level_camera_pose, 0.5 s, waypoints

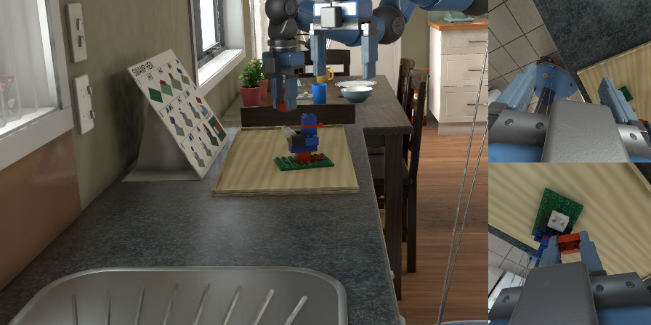R 81 289 1601, 0 100 0, -68 0 73, 30. L 170 167 1228, 0 100 0, -75 0 66, 94. Base. Camera 1342, -1 26 97, 100 6 0
R520572650500600500432500573030 L542542557500600500425500566094 B500500500

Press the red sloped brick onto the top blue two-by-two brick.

R532572646500600500485500599000
